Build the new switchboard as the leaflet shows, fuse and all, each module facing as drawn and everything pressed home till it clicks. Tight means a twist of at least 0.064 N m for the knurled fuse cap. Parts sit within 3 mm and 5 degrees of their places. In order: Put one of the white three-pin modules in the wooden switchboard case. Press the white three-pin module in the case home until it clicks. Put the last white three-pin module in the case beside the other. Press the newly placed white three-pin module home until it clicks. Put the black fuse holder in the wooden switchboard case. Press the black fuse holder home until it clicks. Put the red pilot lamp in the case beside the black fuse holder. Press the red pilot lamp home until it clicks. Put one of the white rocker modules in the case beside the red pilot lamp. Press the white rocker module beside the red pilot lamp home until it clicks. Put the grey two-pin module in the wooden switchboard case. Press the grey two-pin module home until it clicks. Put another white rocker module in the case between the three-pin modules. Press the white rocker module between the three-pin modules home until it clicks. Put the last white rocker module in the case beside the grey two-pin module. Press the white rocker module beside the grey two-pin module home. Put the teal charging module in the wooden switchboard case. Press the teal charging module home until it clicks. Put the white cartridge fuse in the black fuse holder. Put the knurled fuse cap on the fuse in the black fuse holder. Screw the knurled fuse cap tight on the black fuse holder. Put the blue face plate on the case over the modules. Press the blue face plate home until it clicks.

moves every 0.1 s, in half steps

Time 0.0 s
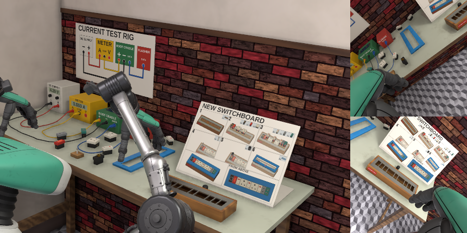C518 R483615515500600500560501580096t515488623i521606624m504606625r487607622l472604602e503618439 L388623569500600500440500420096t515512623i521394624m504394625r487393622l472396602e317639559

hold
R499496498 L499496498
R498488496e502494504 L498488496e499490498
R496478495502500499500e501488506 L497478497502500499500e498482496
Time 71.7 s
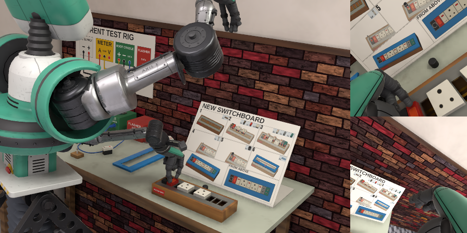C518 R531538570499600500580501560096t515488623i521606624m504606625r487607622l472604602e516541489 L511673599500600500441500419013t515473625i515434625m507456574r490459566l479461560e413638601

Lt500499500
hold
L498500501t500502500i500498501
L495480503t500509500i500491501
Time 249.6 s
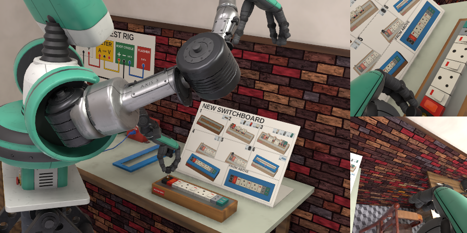C518 R553538519499600500593501537096t515488623i521606624m504606625r487607622l472604602e518541444 L505666603500600500409500459012t515468624i524440625m506441625r490458556l478458551e404646578

hold
hold
L499504498
L499508496503500500500
L500510494
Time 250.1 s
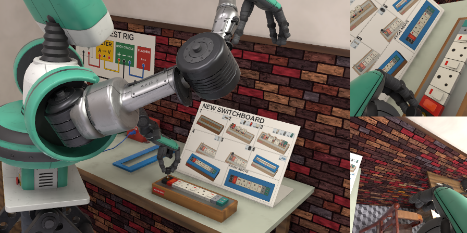C518 R553538519499600500593501537096t515488623i521606624m504606625r487607622l472604602e518541444 L505667603500600500409500459012t515468624i524440625m506441625r490458556l478458551e404646577

L500510497
L500510500
L500510500
L500510500
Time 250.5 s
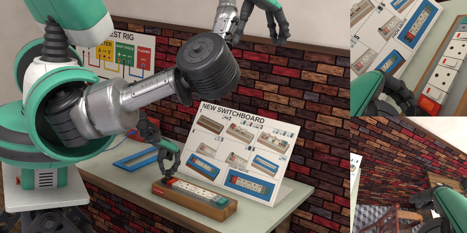C518 R553538519499600500593501537096t515488623i521606624m504606625r487607622l472604602e518541444 L505669603500600501409500459012t515468624i524440625m506441625r490458556l478458551e403646577

L500510500
L500510500
L500510500
hold
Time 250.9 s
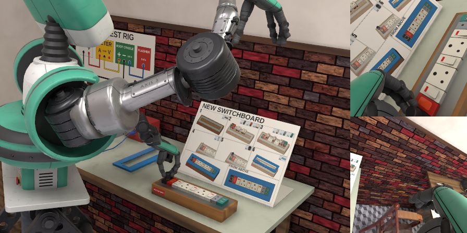C518 R553538519499600500593501537096t515488623i521606624m504606625r487607622l472604602e518541444 L505671603500600501409500459012t515469624i523440625m506442625r490458556l478458551e403646576

L500498500
hold
hold
L500500500
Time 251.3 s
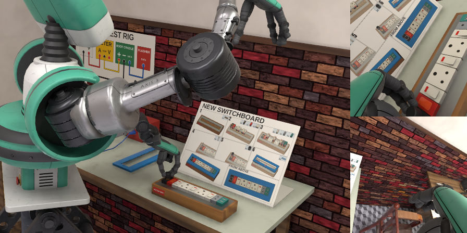C518 R553538519499600500593501537096t515488623i521606624m504606625r487607622l472604602e518541444 L505671603500600501409500459012t515469624i523440625m506442625r490458556l478458551e403646576

hold
hold
L500500500500528500500
L500500500500558500500
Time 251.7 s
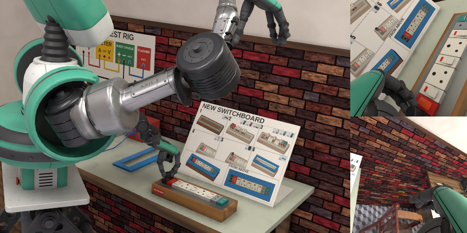C518 R553538519499600500593501537096t515488623i521606624m504606625r487607622l472604602e518541444 L505671603500600501406500466012t515469624i523440625m506442625r490458556l478458551e402645579

L500500500498584501500
L500500500498600501500e505462595
L502500499498606501500
L502500499497606500500e544464576
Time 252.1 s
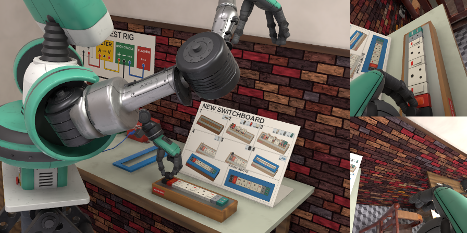C518 R553538519500600500593500537096t515488623i521606624m504606625r487607622l472604602e518541444 L505671603500600501406499534012t516469624i523440625m506442625r490458556l478458551e403637598

L500500500497608500500
L500500500497608500500
L500500500498608501500t500485495m500506497r500499500
L499500498500608500500e592472519
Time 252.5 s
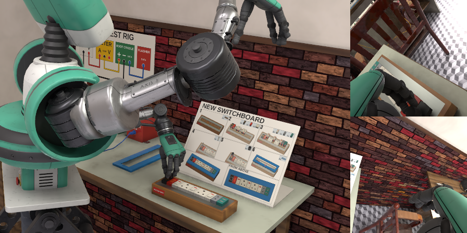C518 R553538519500600500593500537096t515488623i521606624m504606625r487607622l472604602e518541444 L505671602500600500458500591012t516469624i523440625m506442625r490458556l478458551e417630610

L499500498500602500500
L500500497498590501500e578462515
L500500500500556503500
hold
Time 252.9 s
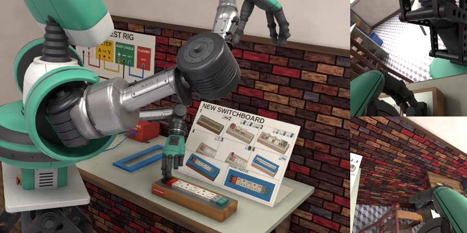C518 R553538519499600500593501537096t515488623i521606624m504606625r487607622l472604602e518541444 L505671602500600499519500598012t515468624i523440625m506441625r490457556l478458551e432624613

L499500498500504500500
hold
hold
L500500500e500494506
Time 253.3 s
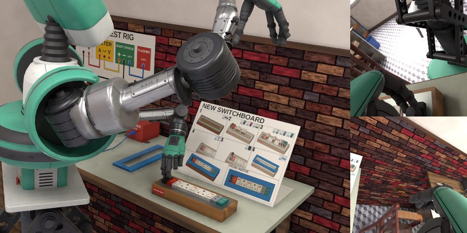C518 R553538519499600500593501537096t515488623i521606624m504606625r487607622l472604602e518541444 L505671602500600499521501598012t515469624i523440625m506441625r490457556l478458551e433624613

Le498482520
L499500498e496468529
Le497460534
Le499458533
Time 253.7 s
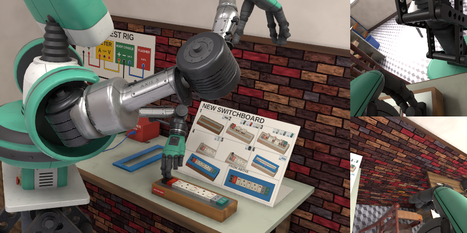C518 R553538519499600500593501537096t515488623i521606624m504606625r487607622l472604602e518541444 L505671602500600500521500598013t515469624i523441625m506442625r490457556l478458551e432618618

Le502460530
Le502460527
L499500498e504460523
Le507460520
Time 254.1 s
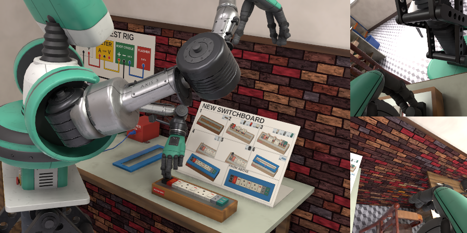C518 R553538519499600500593501537096t515488623i521606624m504606625r487607622l472604602e518541444 L505671602500600500521500598013t515469624i523441625m506442625r490457556l478458551e432609624

L500500497e508460519
Le507466515
L499500498498500501500
hold
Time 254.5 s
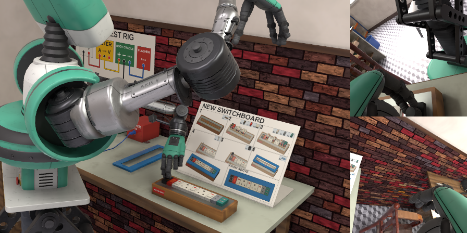C518 R553538519499600500593501537096t515488623i521606624m504606625r487607622l472604602e518541444 L505671602500600500521500598013t515469624i523441625m506442625r490457556l478458551e434602627

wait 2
Lt500492498i499504499m500503499
Lt500499500i500501500m500501500
Lt500501500i500499500m500499500
Lt500501500i500498500m500498500
Lt500501500i500497500m500497500
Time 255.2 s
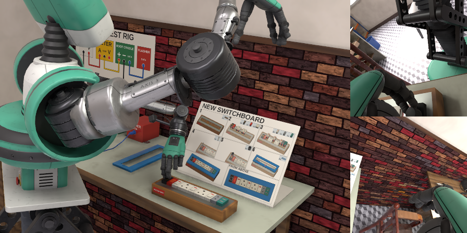C518 R553538519499600500593501537096t515488623i521606624m504606625r487607622l472604602e518541444 L505671602500600500521500598016t515472624i523440625m506441625r490457556l478458551e434602627

Lt500502500i500497500m500497500
Lt500506500i500493500m500492500r500502502l500501501
Li500493500m500492500r500501504l501502505
Lt500502500l500502504
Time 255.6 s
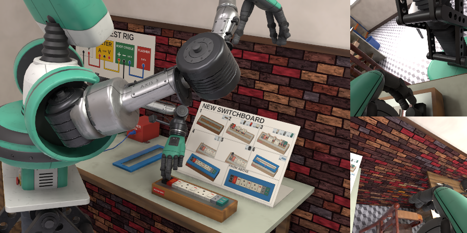C518 R553538519499600500593501537096t515488623i521606624m504606625r487607622l472604602e518541444 L505671602500600500521500598028t515477624i523433625m506433625r490459558l478459552e434603627

Lr500501506l501502504
Ll501502503
Lt500499500r500501505l501501503
L500498500500486500500r500500502
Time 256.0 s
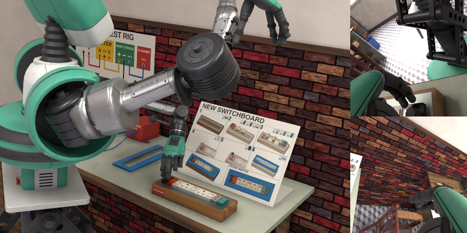C518 R553538519499600500593501537096t515488623i521606624m504606625r487607622l472604602e518541444 L505671602500600500521500598030t515476624i523431625m506431625r490460564l479462557e434603627

L500498500500460500500r500500502l500500501
L498500501500434500500l500500501
L498500501500412500500e424478525
L498498501502398499500l500499501
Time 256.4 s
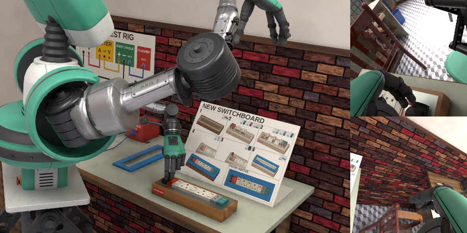C518 R553538519499600500593501537096t515488623i521606624m504606625r487607622l472604602e518541444 L505672602500600500476500597030t515476624i523431625m506431625r490460566l479462559e423600630

L498498501500398497500
L499500498499404498500
L499500498500416500500
L499500498500424500500
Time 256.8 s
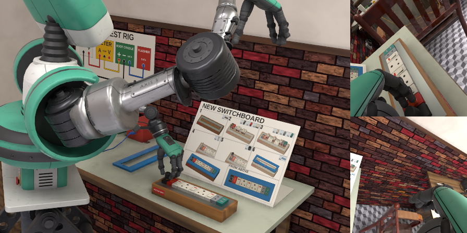C518 R553538519499600500593501537096t515488623i521606624m504606625r487607622l472604602e518541444 L505672603499600501419499559030t515476624i523431625m506431625r490460566l479461560e409594633

L500498500500430497500
L499500498500432497500
L499500498500430500500
L500500500500428500500
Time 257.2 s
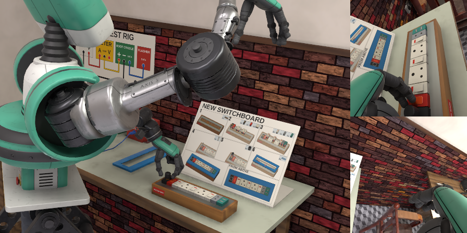C518 R553538519499600500593501537096t515488623i521606624m504606625r487607622l472604602e518541444 L505672602500600500401500511030t515476624i523431625m506431625r490460566l479461560e405594633

L500500500502414499500
L501500502502400499500
L501498502502392499500
L498498501501390502500
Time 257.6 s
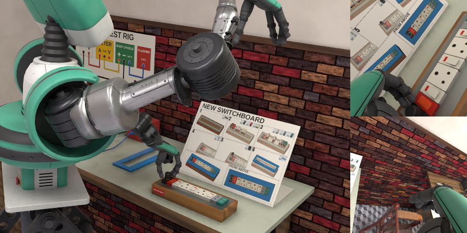C518 R553538519499600500593501537096t515488623i521606624m504606625r487607622l472604602e518541444 L505671603501600500416500445030t515476624i523431625m506431625r490460566l479461560e410603630

L497500500501390502500
L500500500503394503500
L499502498503408503500
L497502497503428503500e554540459
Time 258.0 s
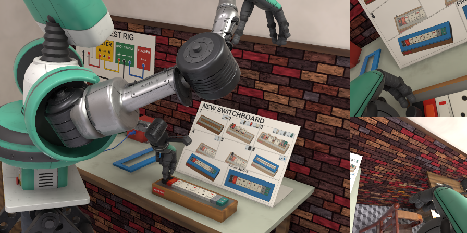C518 R553538519499600500593501537096t515488623i521606624m504606625r487607622l472604602e518541444 L505671603501600500477500403030t515476624i523431625m506431625r490460566l479461560e423619620

L496500498501458504500
hold
L499500498
hold
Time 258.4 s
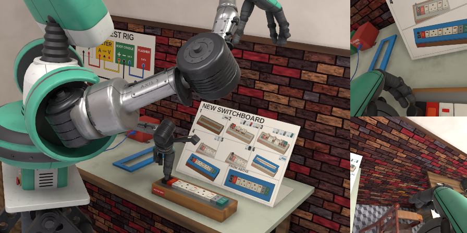C518 R553538519499600500593501537096t515488623i521606624m504606625r487607622l472604602e518541444 L505671603500600501495501400030t515476624i523431625m506431625r490460566l479461560e428621617

L500500500500500500500
hold
L500498500t500495500i500504500m500504500
L502496499
L503496500t500495500i500504500m500504500
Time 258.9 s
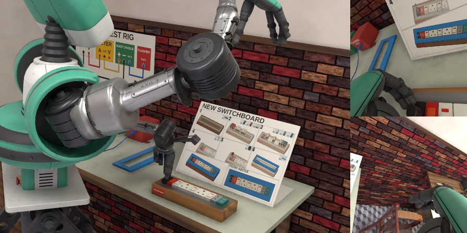C518 R553538519499600500593501537096t515488623i521606624m504606625r487607622l472604602e518541444 L505671602500600501495501400022t515472624i523434625m506434625r490460566l479461560e428621617

Lt500495500i500505500m500504500
Lt500496500m500504500
Lt500501500i500505500m500504500
Li500505500m500504500
Li500500499m500504501
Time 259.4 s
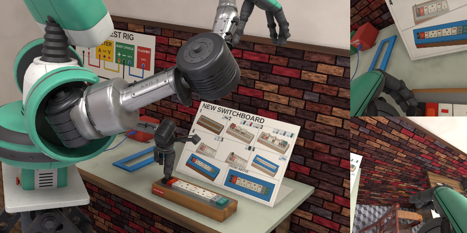C518 R553538519499600500593501537096t515488623i521606624m504606625r487607622l472604602e518541444 L505671603500600501495501400016t515471625i524439626m506439625r490460566l479461560e428621617

L499500498500516500500i500499499m500504500
L499500498500542500500t501497500i500502500m500500499
L499500498500570500500t501492498i499506499m500502498r500500499l500500499
L500498500500592500500t501490497i499507499m500503498r500500497l501500497
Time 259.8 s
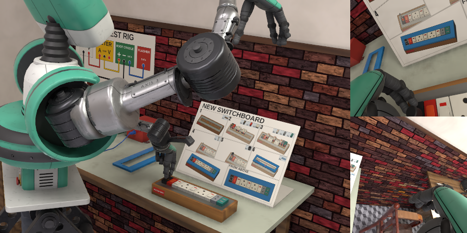C518 R553538519499600500593501537096t515488623i521606624m504606625r487607622l472604602e518541444 L505671603500600501467501406014t515470625i524440626m506441625r490460566l479461559e422617621

L500498500497602500500t500489497m500505498
L502498499497606500500t500489497i499507498r500500497l501500497e434420546
L500498497499608498500t501487496i499508497m500505498r500500497l500500498
L500498497499610498500t501486496i498509497m500506498l500500498
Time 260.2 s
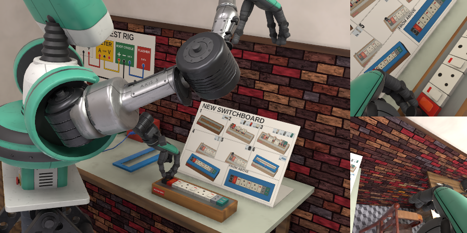C518 R553538519499600500593501537096t515488623i521606624m504606625r487607622l472604602e518541444 L505671603499600501410500456013t515469624i524440626m506441625r491460562l479461556e409602630

L500498497497600500500t502485496m500507497r500500497l500500498e474442519
L500498497497582500500l500499498e497450515
L500498500497570500500r500500497l500499498e509462511
L500498500497566500500
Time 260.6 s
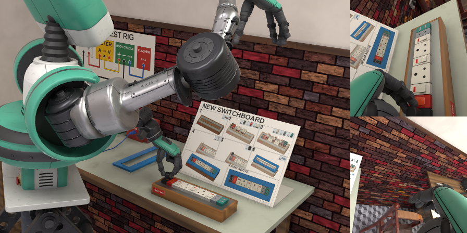C518 R553538519499600500593501537096t515488623i521606624m504606625r487607622l472604602e518541444 L505671603499600501401499513013t515469624i523441626m506441625r491460559l479460553e407591633

L500498500499566498500r499499498l500499498
L502498499499566498500
L502498499499568498500
L502498499499580498500t501485495m499506498r500498499l500499499e541514496
